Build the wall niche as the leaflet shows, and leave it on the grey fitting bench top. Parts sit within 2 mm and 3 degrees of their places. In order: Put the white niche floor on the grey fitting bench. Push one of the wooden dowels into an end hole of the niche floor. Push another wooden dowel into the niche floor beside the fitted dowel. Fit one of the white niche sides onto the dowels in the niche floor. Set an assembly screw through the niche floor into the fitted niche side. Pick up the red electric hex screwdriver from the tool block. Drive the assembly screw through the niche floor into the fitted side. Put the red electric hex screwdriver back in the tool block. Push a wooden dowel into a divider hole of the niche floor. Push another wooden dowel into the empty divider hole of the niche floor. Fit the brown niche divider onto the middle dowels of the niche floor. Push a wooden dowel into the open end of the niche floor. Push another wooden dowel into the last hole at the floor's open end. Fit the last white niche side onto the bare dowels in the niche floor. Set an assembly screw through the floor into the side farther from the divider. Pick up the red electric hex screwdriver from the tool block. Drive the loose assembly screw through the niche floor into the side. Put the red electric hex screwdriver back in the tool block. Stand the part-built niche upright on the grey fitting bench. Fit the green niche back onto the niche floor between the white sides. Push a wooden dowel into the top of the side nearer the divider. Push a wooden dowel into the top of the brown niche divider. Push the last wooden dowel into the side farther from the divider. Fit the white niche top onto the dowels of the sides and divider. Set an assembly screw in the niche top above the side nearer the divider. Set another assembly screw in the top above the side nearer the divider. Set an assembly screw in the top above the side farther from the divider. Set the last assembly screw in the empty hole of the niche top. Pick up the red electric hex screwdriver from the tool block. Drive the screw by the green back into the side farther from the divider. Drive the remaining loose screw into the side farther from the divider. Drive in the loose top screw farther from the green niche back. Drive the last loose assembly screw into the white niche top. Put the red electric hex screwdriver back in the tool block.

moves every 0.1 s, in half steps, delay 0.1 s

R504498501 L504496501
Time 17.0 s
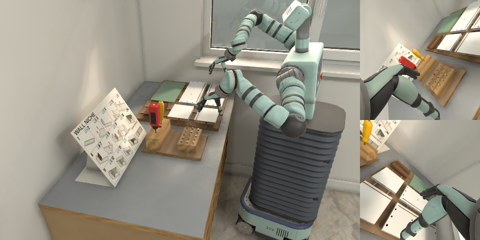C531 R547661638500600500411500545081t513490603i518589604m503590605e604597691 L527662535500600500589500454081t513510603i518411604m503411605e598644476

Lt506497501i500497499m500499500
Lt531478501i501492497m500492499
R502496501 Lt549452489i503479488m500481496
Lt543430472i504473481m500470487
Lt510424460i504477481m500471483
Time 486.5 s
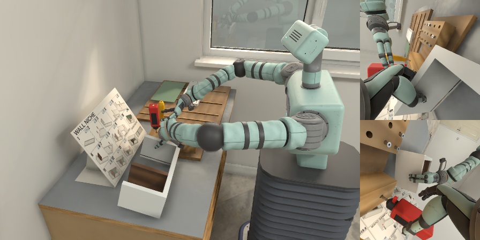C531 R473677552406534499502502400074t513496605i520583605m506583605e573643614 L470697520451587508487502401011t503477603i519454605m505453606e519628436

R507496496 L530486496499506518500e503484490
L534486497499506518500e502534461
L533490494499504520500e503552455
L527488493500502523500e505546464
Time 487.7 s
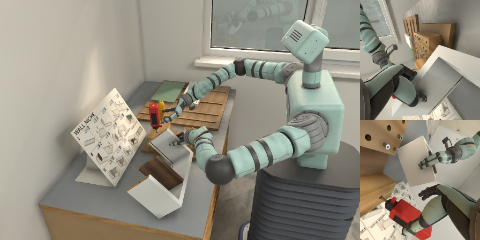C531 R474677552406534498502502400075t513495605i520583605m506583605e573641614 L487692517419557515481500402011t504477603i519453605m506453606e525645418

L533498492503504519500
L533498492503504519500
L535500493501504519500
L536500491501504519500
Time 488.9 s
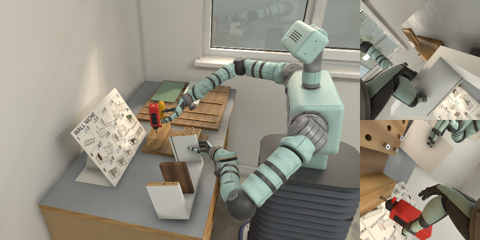C531 R474677552406534498502501400075t513495605i520583605m506583605e573641614 L507695512405514526473501404011t504477603i519453605m506453606e541670407

L527508491503502519500e525524492
L525510490503502519500t507458477m498521486e524524494
L523510492503502519500e524522496
L520512493503502519500e521522499
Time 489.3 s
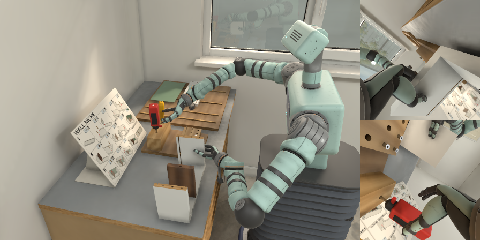C531 R474677552406534498502502400075t513495605i520583605m506583605e573641614 L512697510404498528472501404011t504477603i520453605m505453606e547677405

L518510494502500517500e516516502
L514506495501500513500e510510503
L509502496498500508500e503506503
Le499502502
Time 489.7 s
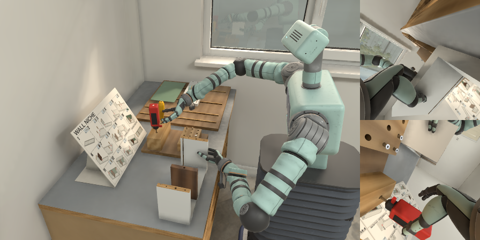C531 R474677552406534498502502400075t513495605i520583605m506583605e573641614 L515700509405487529471500404011t504477603i519453605m505453606e552681404

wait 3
Lt506459477
hold
L502494499
hold
hold
L502496499499498502500t503466486i497516493m499517491
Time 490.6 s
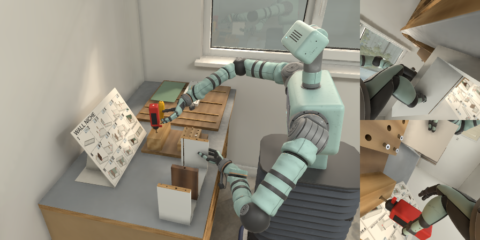C531 R474677552406534498502502400075t513495605i520583605m506583605e573641614 L515700509405487529471500404011t503477603i519453605m505453606e552681404

Lt500488497i499506498m500506497
Lt500501500i501500500m500499500
Lt500501500i501499500
Lt499501500i500498500m500499500
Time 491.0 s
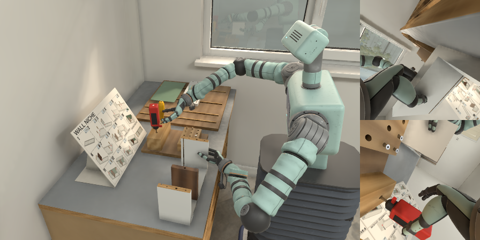C531 R474677552406534498502502400075t513495605i520583605m506583605e573641614 L516700509405486528472500404015t504479604i520451606m505451606e552681404

L502498501500500500500t499501499i500498499m500498499
Lt501504499i500494499m500493499
L502498499t506508500i500489500m500487499
Lt508510501i500486501m500485500
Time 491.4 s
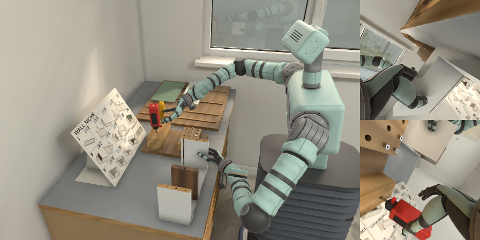C531 R474677552406534498502502400075t513495605i520583605m506583605e573641614 L516700509405486528472500404022t504481603i520447605m505447606e552682404

Lt507505501m500490500
Lt504501501i500494500
hold
hold
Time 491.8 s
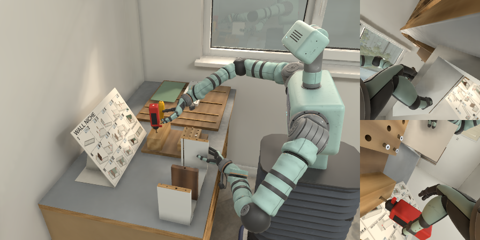C531 R474677552406534498502502400075t513495605i520583605m506583605e573641614 L516700509405486528472500404040t512488604i520435606m505435605e552681404

Lt501499500
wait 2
L520500495
L540502488
L552504485
L554504483e520506489
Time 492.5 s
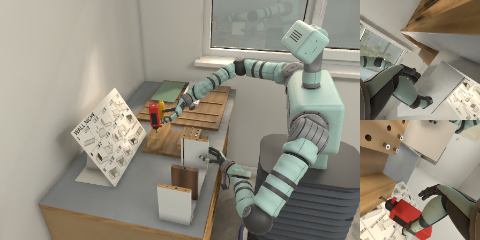C531 R474677552406534498502502400075t513495605i520583605m506583605e573641614 L520700508405486528472499404040t513487604i520434605m505434605e555682403

L545504487
L531502492
L518500494
hold
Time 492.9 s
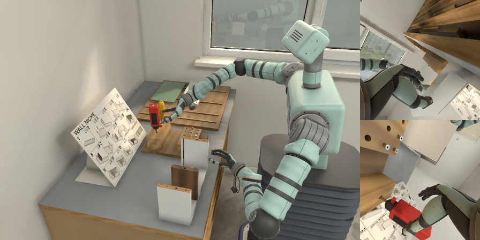C531 R474677552406534498502502400075t513495605i520583605m506583605e573641614 L529702505405486528472500404040t513487604i520434605m505434605e559684400

hold
hold
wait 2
Lt513496501i501491500m500496501
Lt535477494i502473496m500485502
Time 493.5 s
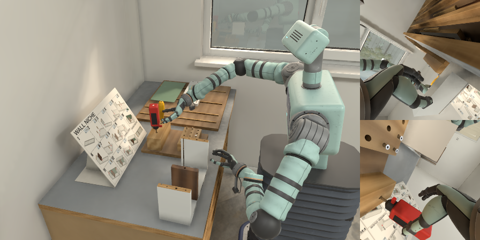C531 R474677552406534498502502400075t513495605i520583605m506583605e573641614 L530702505405486528472500404040t513487604i520434605m505434606e559684400

Lt544458481i502460488m499456495
Lt532444467i502457478m499451487
Lt499443461i501473482m498460483
Lt488461472i500486488
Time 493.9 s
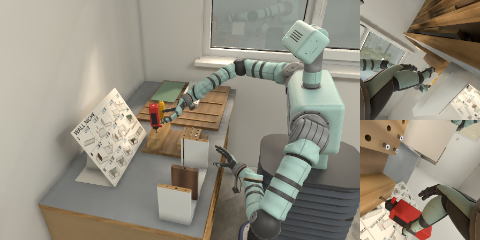C531 R474677552406534498502502400075t513495605i520583605m506583605e573641614 L530702505405486528472500404040t562441583i522389591m505389600e559684400

Lt491484488i500497498m499491493
Lt497499500i497506506m500501500
Lt497513509i492532521m499535515
Lt490524511i492559522m500574502
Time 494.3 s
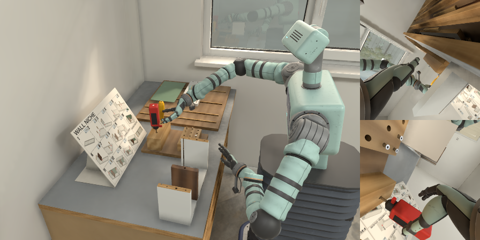C531 R474677552406534498502502400075t513495605i520583605m506583605e573641614 L530702505405486528472500404021t550416565i521386589m504379593e559684400

Lt480534506i496566512m502579471
Lt474536496i499545502m502551461
Lt480525494
Lt489515496i500506499
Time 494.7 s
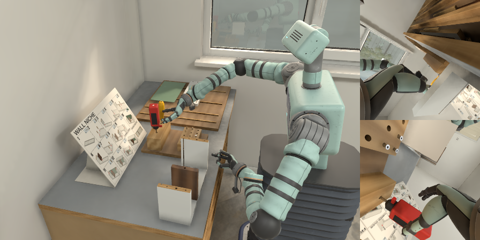C531 R474677552406534498502502400075t513495605i520583605m506583605e573641614 L530702505405486528472500404000t527452572i514452606m505462571e559684400

Lt494506498i500504499m500501495
Lt497504498i500504499m500500496
Rt514509501i500506498m500503500 Li500504499
Rt539530496i501517493m499516499
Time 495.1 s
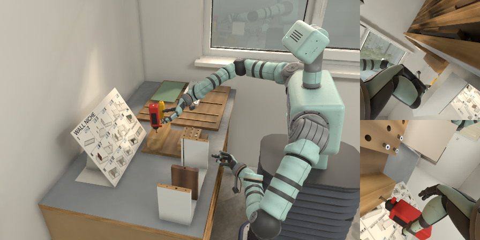C531 R474677552406534498502502400075t513496605i520584605m506583605e573641614 L530702505405486528472500404000t518462568i514457605m505463564e559684400

Rt548554482i501526486m499532492
Rt533569466i502530479m498539483
Rt500566461m499525487
Rm499512491
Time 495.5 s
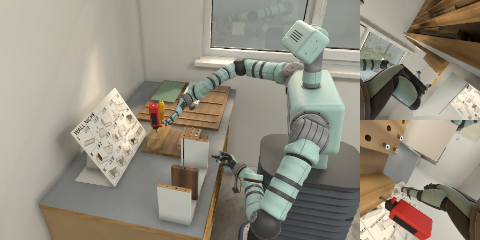C531 R474677552406534498502502400049t567554582i522613589m504619595e573641614 L530702505405486528472500404000t518463567i514459605m505463563e559684400

Rt485520488i500503497m500506494
Rt491505499i497491509m499498501
Rt495491506i492467522m499468516
Rt490478510i492440524m500426507
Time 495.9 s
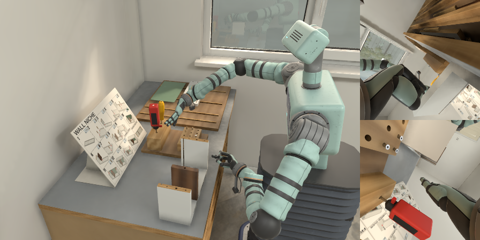C531 R474677552406534498502502400022t550584565i521615588m504624590e573641614 L530702505405486528472500404000t518463567i514459605m505463563e559684400

Rt482467507i495434513m502420476
Rt473461497i499451501m502445461
Rt480473494
Rt487483495i500496499
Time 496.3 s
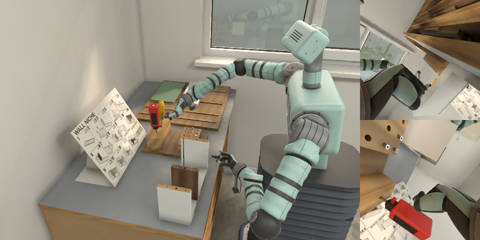C531 R474677552406534498502502400000t527549572i514544606m505538572e573641614 L530702505405486528472500404000t518463567i514459605m505463563e559684400

Rt494494498i500501500m500499494
R504492499t497498498i500499500m500500496 L502494501
R504478499t499499499 L503478503
R504460499t499499499 L506456508
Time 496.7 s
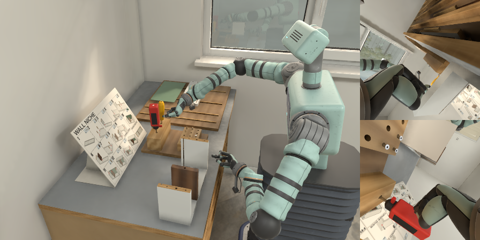C531 R474676552406534498502502400000t520537569i514541605m505537563e573641614 L530701505405486528472499404000t518463567i514459605m505463563e559684400

R504442499t498500499 L508436510
R503430497 L509424515e477488508
R503428497 L507418522502498499500e471494523
R504436499 L502424533506498493500e471506540
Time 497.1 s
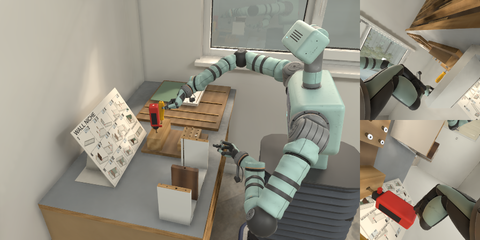C531 R474663552406534498502502400000t518537568i514541605m505537563e573630615 L531687508405486528472500404000t518463567i514459605m505463563e556682401

R504452499 L490456553510494486500e477528564
R502466499 L477490571514490479500
R502482499 L469508577515490473500
L468514576518490472500
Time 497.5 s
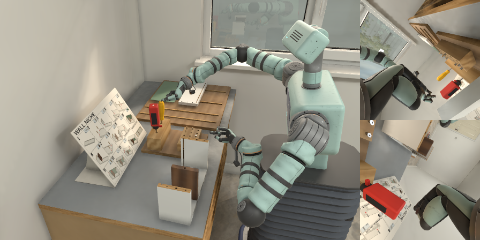C531 R474655552406534498502502400000t518537567i514541605m505537563e574623615 L527680521402497522478511403000t518463567i514459605m505463563e552688414

L468516574517488474500
R505496497 L471518571515488473500e510524587
L473516563518490472500e511516577
L473514555518490472500e513514570
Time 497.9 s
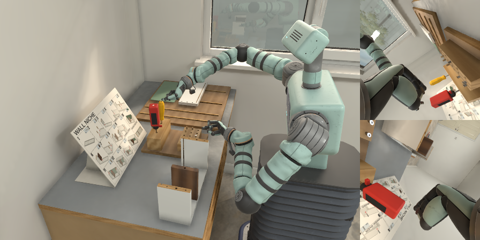C531 R475654552406534498502502400000t518537567i514541605m505537563e574623615 L520685537402515514490527404000t518463567i514459605m505463563e554696434

L474512545517488474500e515512562
L476510535517488474500
L481508526518490472500
L483506518518490472500
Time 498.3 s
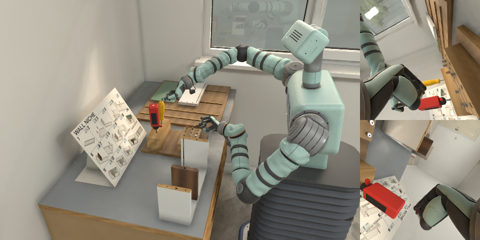C531 R474654552406534498502501400000t518537567i514541605m505537563e574623615 L514688546406534509506540409000t518463567i514459605m505463563e557698448

L483502508517488474500
L485500500515488473500
L489498495515488473500
L490498491517488474500
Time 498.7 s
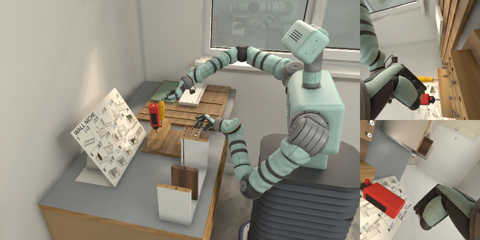C531 R475654552406534498502501400000t518537567i514541605m505537563e574623615 L511690548415552506523548416000t518463567i514459605m505463563e562700455

L488498489517490474500
L489498487517490475500e502498509
L489496487517488475500e490494506
L489496487517488474500e486492505
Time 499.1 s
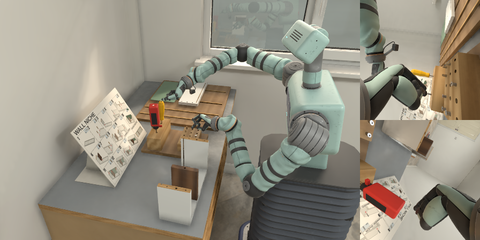C531 R475654552406534498502501400000t518537567i514541605m505537563e574623615 L508691546426567508540552425000t518463567i514459605m505463563e565701458

L488498489517488474500e486492505
L488498489517488474500e486492505
L489498487517488474500e485492502
L489498487515490473500e485492500
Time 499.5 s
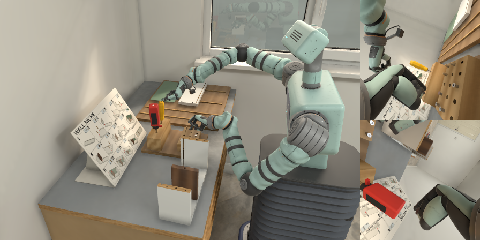C531 R475655552406534498502501400000t518537567i514541605m505537563e574623615 L506691544441580512558552436000t518463567i514459605m505463563e563700459

L489496487515490473500e485492500
L489496487517488474500e484490500
L488500489517488474500e484490498
L487500488517488474500e483490495
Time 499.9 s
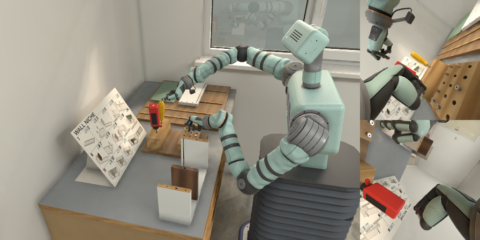C531 R475654552406534498502501400000t518537567i514541605m505537563e574623616 L504692542458589518573545448000t518463567i514459605m505463563e560698459

L489498487517488474500e481492495
L489498487515490473500e481492493
L489500487514490477500e482490491
L490498489513492481500e480488489
